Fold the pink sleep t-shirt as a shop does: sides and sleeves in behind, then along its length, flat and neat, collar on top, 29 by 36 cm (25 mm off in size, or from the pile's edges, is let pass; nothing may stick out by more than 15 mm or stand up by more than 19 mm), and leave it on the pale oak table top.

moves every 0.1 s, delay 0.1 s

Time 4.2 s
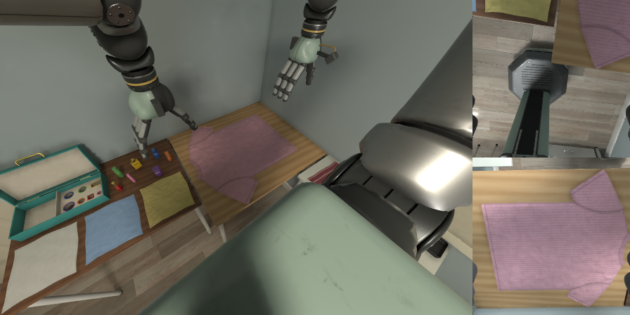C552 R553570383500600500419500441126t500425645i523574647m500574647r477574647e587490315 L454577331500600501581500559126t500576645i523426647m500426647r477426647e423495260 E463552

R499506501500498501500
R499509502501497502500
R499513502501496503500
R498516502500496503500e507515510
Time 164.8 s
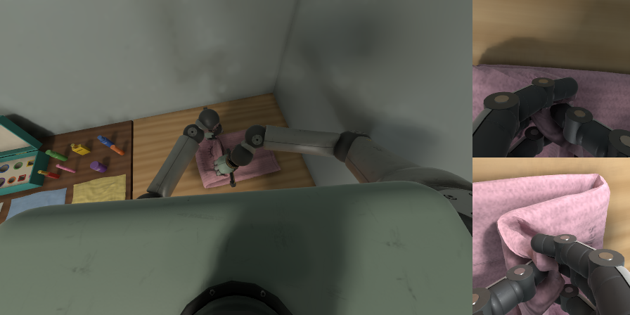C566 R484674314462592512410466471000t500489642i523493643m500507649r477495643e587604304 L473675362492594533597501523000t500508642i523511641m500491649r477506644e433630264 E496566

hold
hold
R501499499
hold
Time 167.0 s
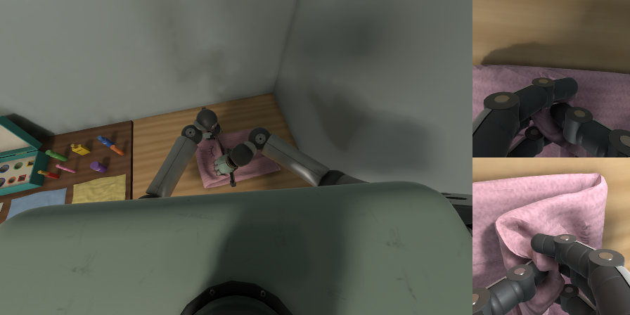C566 R484674314462592512410466471000t500489642i523493643m500507649r477495643e579624280 L469674361492594533597500523000t500508642i523511641m500491649r477506644e432630263 E496566

R499499498507502497500
R500500498507502496500
R501500498506502496500r500496498
R500499498506501497500
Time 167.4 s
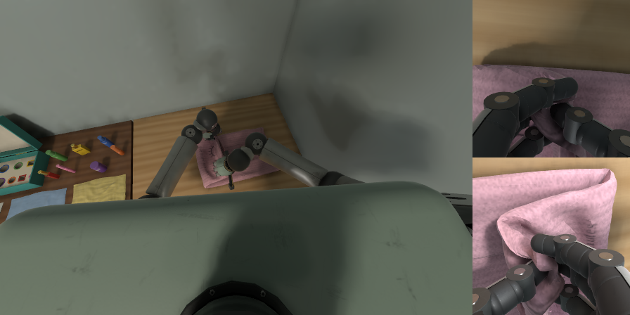C566 R484674314467592521408474470000t500489642i523493642m500507649r477495643e578625279 L469674361492594533597500523000t500508642i523511641m500491649r477506644e432630263 E496566

hold
Rm500480491
hold
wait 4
R500499499e495507488
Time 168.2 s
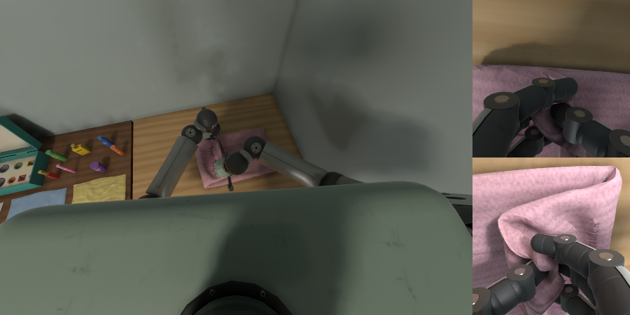C566 R484674314469592525407477470000t500489642i523493642m500507649r477495643e579625279 L470674361492594533597500523000t500508642i523511641m500491649r477506644e432630263 E496566

Re489514473
Re486515465
Re486513464
R501499499e487511467
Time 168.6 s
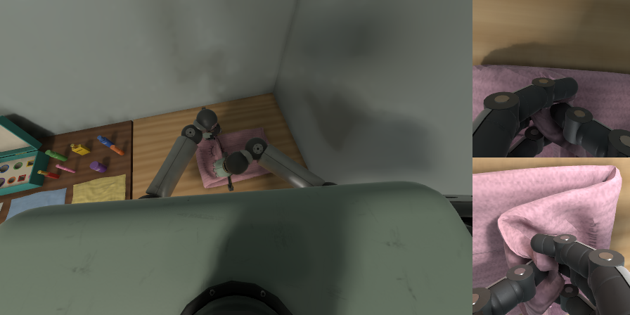C566 R484674314469592525408477470000t500489642i523493642m500507649r477495643e575630269 L470674361492594533597500523000t500508642i523511641m500491649r477506644e432630263 E496566

R501499499501501499500e488509469
Re489507470
Re492504474
hold
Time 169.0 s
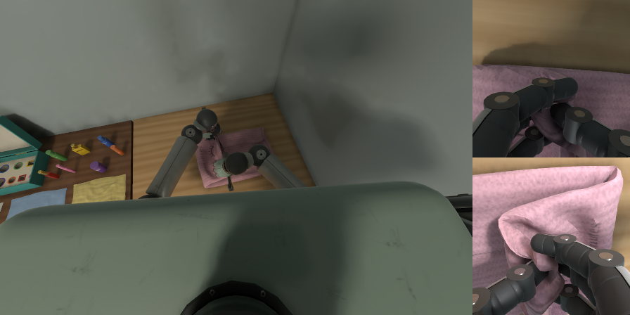C566 R484674314469592525407477470000t500489642i523493642m500507649r477495643e568634252 L469674361492594533597500523000t500508642i523511641m500491649r477506644e432630263 E496566

R501499499e500501495
Re500501498
hold
hold
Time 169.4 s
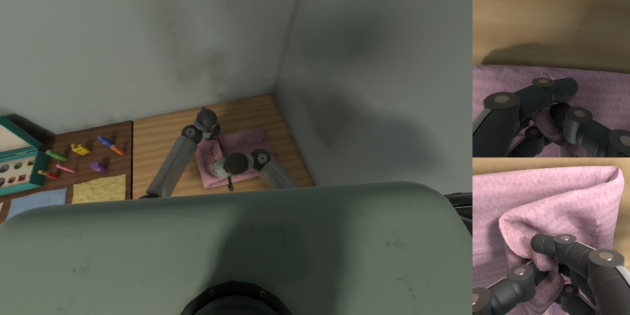C566 R484674314470592525407478470000t500489642i523493642m500507649r477495643e567634251 L469674361492594533597500523000t500508642i523511641m500491649r477506644e432630263 E496566

hold
hold
hold
R505500500 L504500501
R509501501500501499500 L509501502
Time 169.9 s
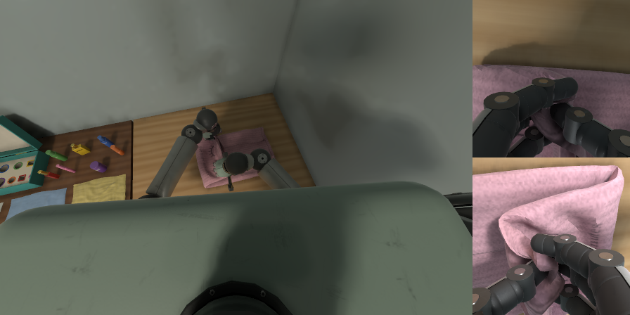C566 R485674315470592526407478470000t500489642i523493642m500507649r477495643e568634251 L470674361492594533597500523000t500508642i523511641m500491649r477506644e433630263 E496566

R512502502499501498500 L513502503
R514502502500501498500 L514502504
R515502502500501498500 L514502504
R517503503500501497500 L515502505
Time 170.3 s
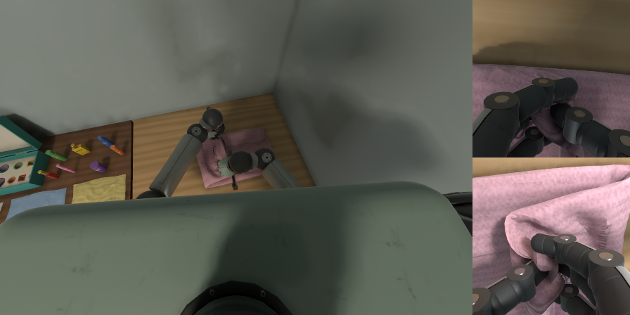C566 R490675316472593526406480471000t500490642i523493642m500507649r477495643e567634248 L475675363492594533597500523000t500508642i523511641m500491649r477506644e434629266 E496566

R516503503500501497500 L517503505
R517503504500501497500 L517503505
R518503503500501497500 L518502504
R518503503500501497500 L517503504
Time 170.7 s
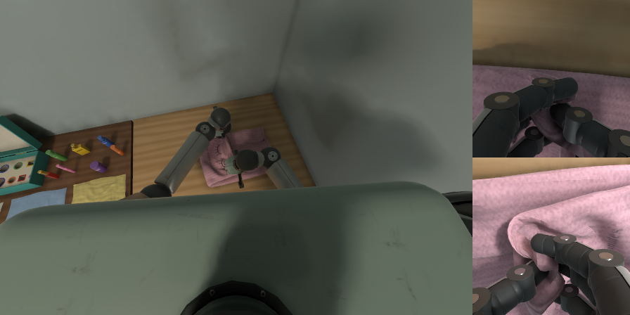C566 R498677318477594525405484473000t500490642i523493642m500507649r477495643e567635245 L483677365492594533597500523000t500508642i523511641m500491649r477506644e437628271 E496566

R517502503500501497500 L517502504
R515502503500501497500 L517502504
R514502502 L515502504
R514502502500501498500 L513502503
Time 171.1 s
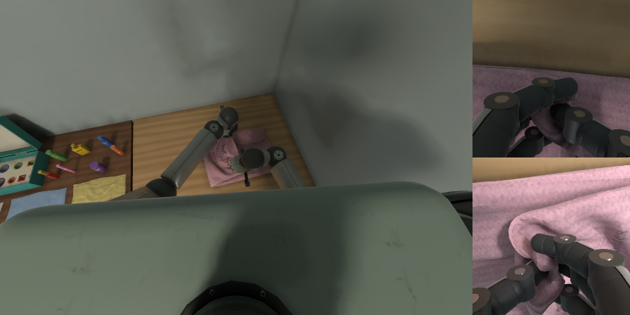C566 R504678320480595525404487474000t500490642i523493642m500507649r477495643e566635243 L490678367492594533597501523000t500508642i523511641m500491649r477506644e440626275 E496566

R513502502500501497500 L512501502
R510501501 L510501502
R506500500 L506501501
hold
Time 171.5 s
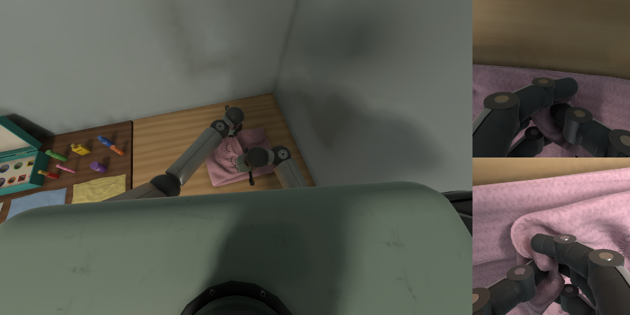C566 R509679321482595525404489474000t500490642i523493642m500507649r477495643e566635242 L495679368492594533597501523000t500508642i523511641m500491649r477506644e444624278 E496566

hold
hold
hold
hold
hold
L499499499
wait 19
R499499499 L498499499 B500500499
R497499499501499499500 L496499499 B500500497
R496499499 L494499500500499500500 B500501495
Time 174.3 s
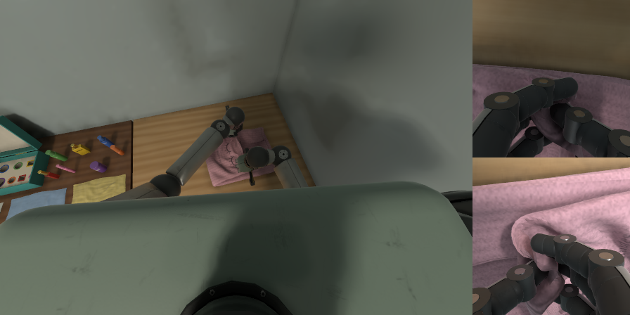C566 R509679321483595525404489474000t500490642i523493642m500507649r477495643e566635242 L494679368492594533597500523000t500508642i523511641m500490649r477506644e444625278 E496566

R496499500500499500500 L493499500 B500501493
R494499500500498501500 L491500499501498500500 B500501491
R493499499500498500500 L489500498501497500500 B499501489
R493499499500498500500 L488499498500497500500 B499501488
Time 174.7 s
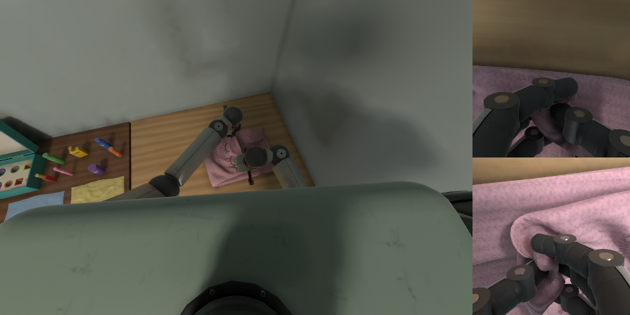C566 R507679321482595525405490472000t500490642i523493642m500507649r477495643e565635243 L492679368491594533597500526000t500508642i523511641m500490649r477506644e442625277 E496566

R491499499500497500500 L486499498500497500500 B500501487
R490499500500497500500 L485499499500497500500 B500501485
R489499500500497500500 L484500499500497500500 B499501483
R489499500501497500500 L482500498500496500500 B499502482
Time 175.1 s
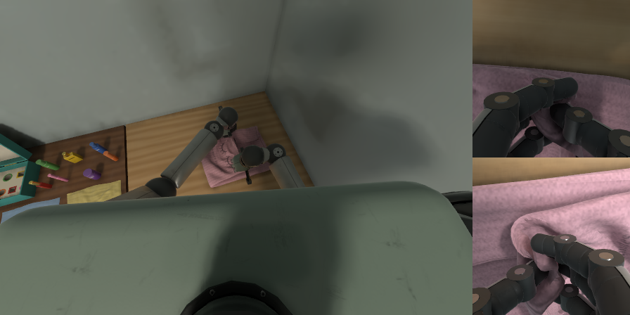C566 R503679321481595524406490468000t500490642i523493642m500507649r477495643e563635245 L486679368490594533596500530000t500508642i523511641m500490649r477506644e440626275 E496566

R488499499501496500500 L481499497500496500500 B500502481
R488499499500496500500 L481499497500496500500 B500502480
R486499500500496500500 L479499497500496500500 B499502479
R486499499500495500500 L479499496500495500500 B499502478
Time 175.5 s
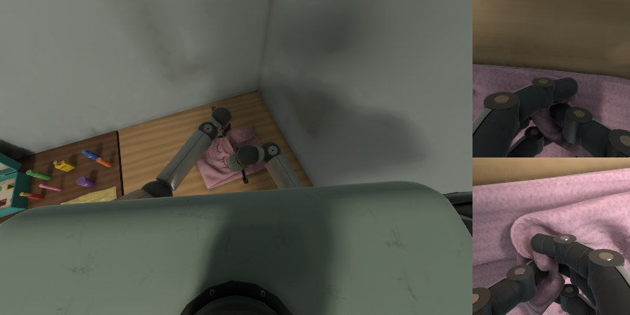C566 R499679322480595523408490463000t500490642i523493642m500507649r477495643e562635248 L479679367488594532594500534000t500508642i523511641m500490649r477506644e437627273 E496566

R486499498500495500500 L478500495501495501500 B499502477
R486498498501496500500 L479499495501495501500 B499502477
R486498499501496500500 L478500495500495500500 B499502476
R486499498500495500500 L479499495500495500500 B500502476
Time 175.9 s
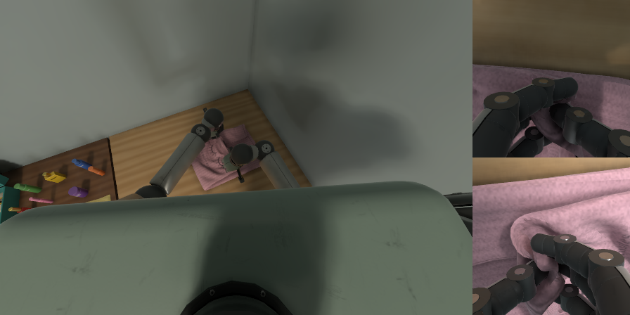C566 R493679322479595522410490457000t500490642i523493642m500507649r477495643e560635252 L470679366486594531591500541000t500508642i523511641m500490649r477506644e432628269 E496566

R485499498500495501500 L478499494500495500500 B500502476
R485499498500495500500 L478500494500495500500 B499502476
R487500497500495500500 L479500494500495500500 B499502477
R486498496500496500500 L479499493500495501500 B499503477
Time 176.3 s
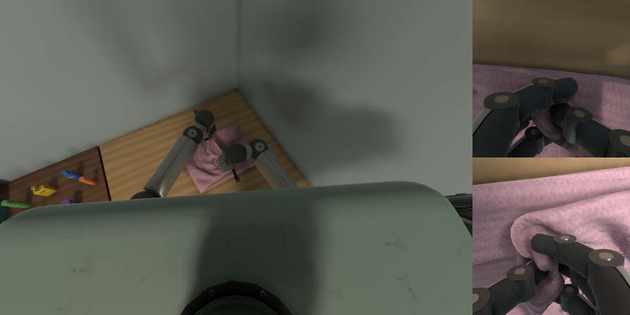C566 R486679321477595520414490449000t500490642i523493642m500507649r477495643e557634255 L460680363484594530588500548000t500508642i523511641m500490649r477506644e429629265 E496566

R487499497500496500500 L480499492500495501500 B499503477
R486499497500495500500 L480499493500496500500 B499502477
R488499497501496500500 L481499493500496500500 B500501479
R489499496501496501500 L483500492500496500500 B500502479
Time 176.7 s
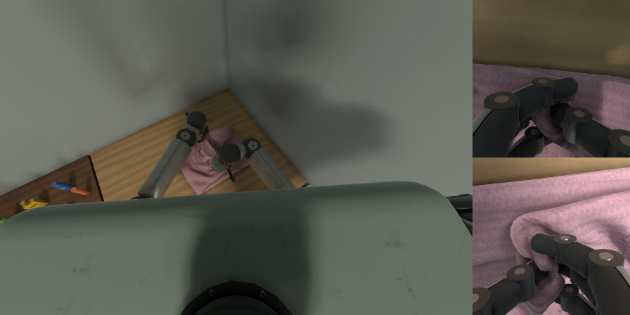C566 R480679320476595518418490444000t500490642i523493642m500507649r477495643e555634259 L451679360482594528584500554000t500508642i523511641m500490649r477506644e426630261 E496566

R490499496500496501500 L484499493500496500500 B500502480
R490499496500496500500 L485499493500496501500 B499502481
R490499496500497500500 L485499493501496501500 B499501482
R491499497500497500500 L487499494501497500500 B499502483
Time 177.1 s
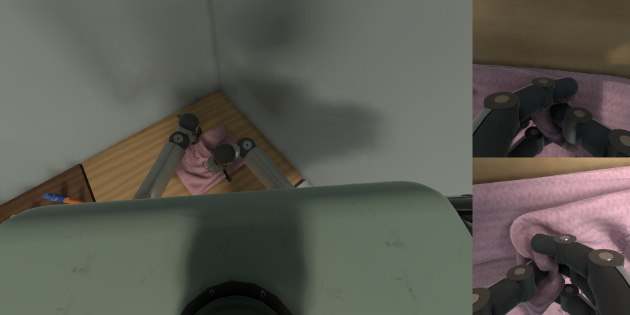C566 R476679319475595517421490439000t500490642i523493642m500507649r477495643e553633260 L444679358480594527581500558000t500508642i523511641m500490649r477506644e423630257 E496566

R493499497500497500500 L488500494500497500500 B500502485
R494499497500497500500 L490500494500497500500 B500501487
R494499497 L491499495500497500500 B500501489
R495499497501499500500 L493499496 B500501490
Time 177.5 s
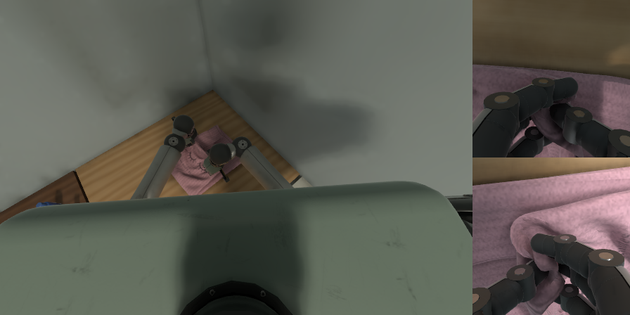C566 R472679318474595516424490436000t500490642i523493642m500507649r477495643e551633262 L439679355479594527578500562000t500508642i523511641m500490649r477506644e421631254 E496566

R497499497501498500500 L494499496500499501500 B500501491
R498499498 L495499497500498501500 B499500493
R499499499 L497499498 B499500496
R500499498 L498499498 B500500498
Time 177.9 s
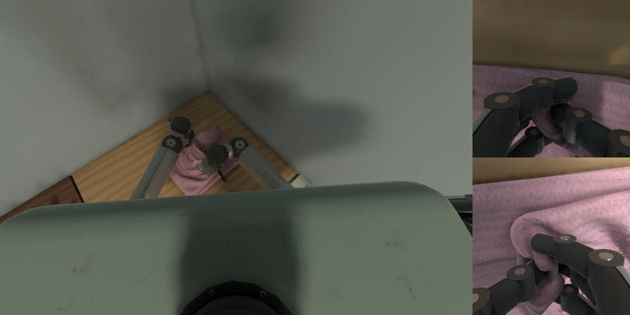C566 R470679318474595516426490434000t500490642i523493642m500507649r477495643e551632263 L436679354478594526577501564000t500508642i523511641m500490649r477506644e420631253 E496566

hold
hold
hold
R501499499
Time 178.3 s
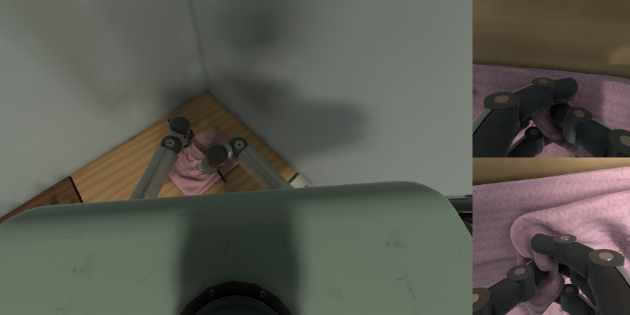C566 R470679318474595515426490434000t500490642i523493642m500507649r477495643e551632264 L435679353477594526576501564000t500508642i523511641m500490649r477506644e420631252 E496566

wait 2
R501499499500500500500
Re497502491
Re496503483
Re497503482
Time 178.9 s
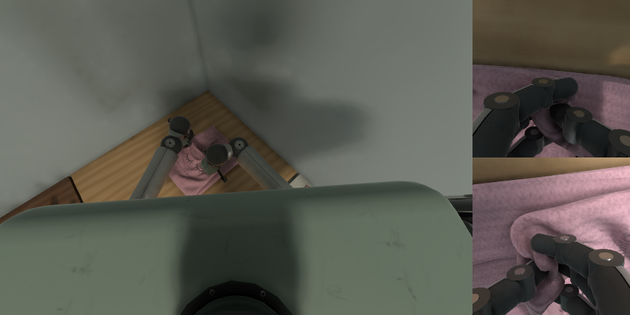C566 R469679318474595515426490434000t500490642i523493642m500507649r477495643e550633262 L435679353477594526576501564000t500508642i523511641m500490649r477506644e420631252 E496566

Re499503483
Re500502485
Re501502487
R502499500500500500500 L502500500500500500500
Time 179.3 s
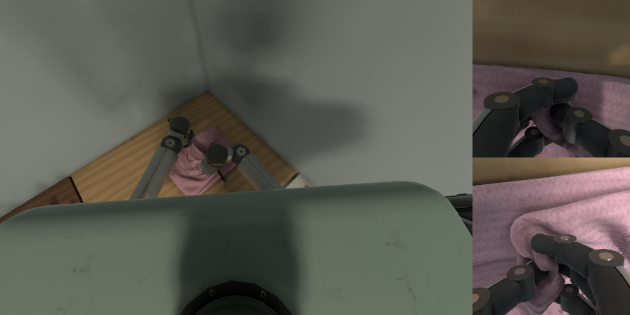C566 R469679318474595515426490434000t500490642i523493642m500507649r477495643e549634253 L435679354477594526576501564000t500508642i523511641m500490649r477506644e420631253 E496566

R503500500500500498500 L503500501499500499500
R504502501500500497500 L504501503498500498500
R504502502499501497500 L506502505498500498500
R505502502498501497500 L507503505497500498500
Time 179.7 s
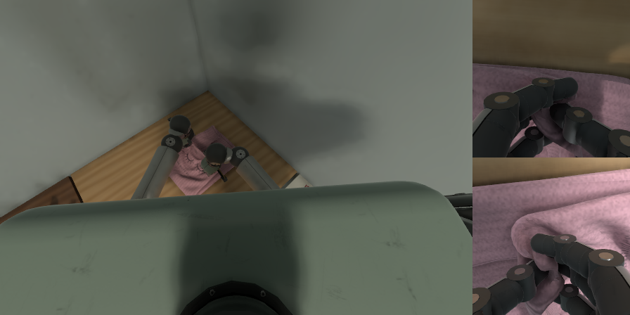C566 R470680318476596515426491434000t500490642i523493642m500507649r477495643e548634253 L436680354479595524576500564000t500508642i523511641m500490649r477506644e422631254 E496566

R505503502498501496500 L507503505497500497500
R505503502499501495500 L508503506497500497500
R505503502499500495500 L508503506497500497500
R506503503498500495500 L508503506497500497500
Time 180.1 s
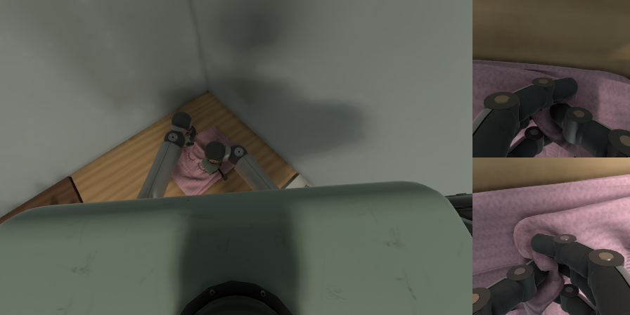C566 R472682320483598512424495435000t500490642i523493642m500507649r477495643e545633255 L440682357483597519577500564000t500508642i523511641m500490649r477505644e430631258 E496566

R506503503498501495500 L508503506496500497500
R505503502499501496500 L507503506497500497500
R505503502499501496500 L507503505497500497500
R505503502499500496500 L507502505498500497500
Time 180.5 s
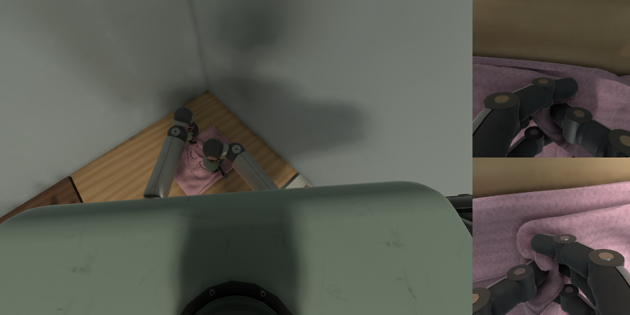C566 R474683321489599509424498436000t500490642i523493642m500507649r477495643e543632257 L443684360488598514577500564000t500508642i523511641m500490649r477505644e435631263 E496566

R504502501499500497500 L506501504498500498500
R503501500 L504501502
hold
L501499500500500500500
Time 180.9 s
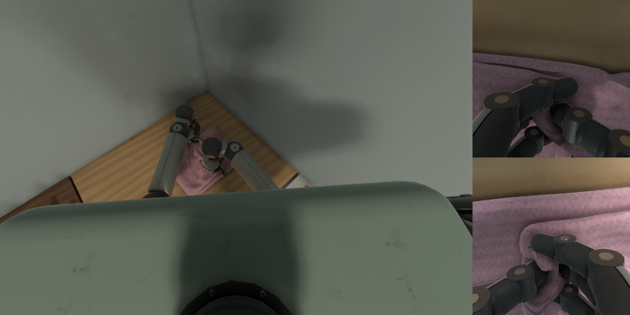C566 R475684322493599508423500436000t500490642i523493642m500507649r477495643e542632258 L445685361491599511577500564000t500508642i523511641m500490649r477505644e437630265 E496566

hold
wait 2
R502500500t500514493i500499499m500484492r500499499 L501500500t500488493i500497501m500517492r500504497
R503500501t500498499i500516504m500501497r500516503 L503500501t500504500i500480506m500500497r500486503
R504500502t500478503i500534505m500524499r500535505 L504499502t500525504i500459507m500480499r500467504
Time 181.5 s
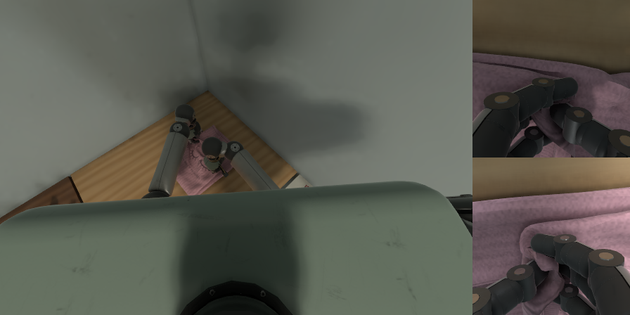C566 R476684322493599508423500436000t500490642i523493643m500508649r477495643e542632258 L445685361491599511577500564000t500507642i523511641m500490649r477505644e437630265 E496566

R504499502t500471503i500537503m500530498r500538503 L503499502500500499500t500532503i500455505m500475498r500463502
R504499502t500467502i500537500m500528498r500530501 L503499502t500532502i500462501m500474498r500470500
R503499501t500480501i500522499m500517498r500519499 L504499502t500520500i500476498m500479498r500482499
R503499501t500490500i500511499m500508499 L504499501499500500500t500510500i500490499m500489499r500489499
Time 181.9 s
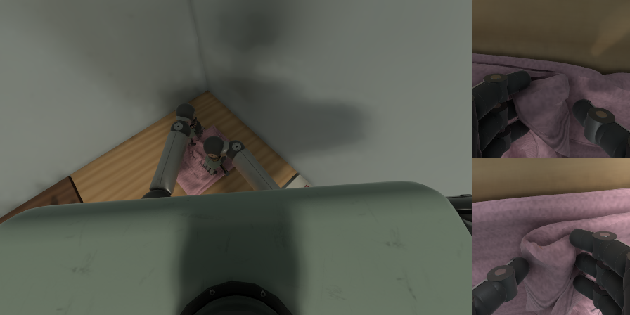C566 R477685323493599508423500436047t500467645i523529647m500532647r477530647e542632258 L446685363492599511577500564045t500532645i523469647m500469647r477471647e438630266 E496566

R504499502t500498500i500503500m500503500 L504499501i500498500m500496500r500494500
R504500502 L504499502t500501500
R503500502 L504499502
R503499502 L504499502
